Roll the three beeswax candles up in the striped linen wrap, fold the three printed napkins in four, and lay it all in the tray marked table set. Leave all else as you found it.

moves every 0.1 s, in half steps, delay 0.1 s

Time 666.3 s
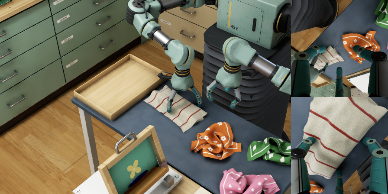C542 R520825607500600500574500567134t500425647i564537648m435538648e479748660 L558792574490599509560514421080t500548647i541476647m459476646e625757542

Rt500499500i503501499m498501499
R500498500t500502500i500500499m500500499
Rt500506501i494497501m506497501
Rt500502499i498499499m502499499
Rt500504500i496498501m504497501
Rt500498499i502501499m498501499
Rt500499500i499500500m501499500
Rt500503501i494496501m506496501
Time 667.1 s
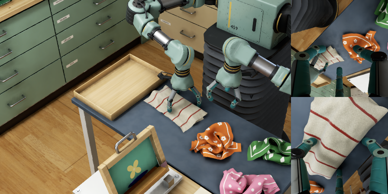C542 R520826607500600500574500567127t500429647i562535647m438536647e479748660 L558792574490599509560514421080t500548647i541476647m459476646e625757542

Rt500501500i501501500m499501500
R499496503t500505501i496498501m504498501
Rt500501499i503502499m497502499
R498496501t500503500i496497500m505497500
Rt500507501i490494501m510494501
Rt500500499i500500499m500500499
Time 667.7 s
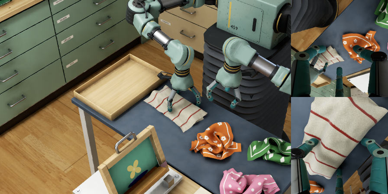C542 R520825607500600500574500567118t500433647i558533648m442533648e479748660 L558792574490599509560514421080t500548647i541476647m459476646e625757542

Rt500503500i498499500m502499500
R501498502t500507500i495497500m506497500
Rt500512500i487493500m513492500
Rt500512500i487493500m513492500
R498498501t500509499i490494499m510494499
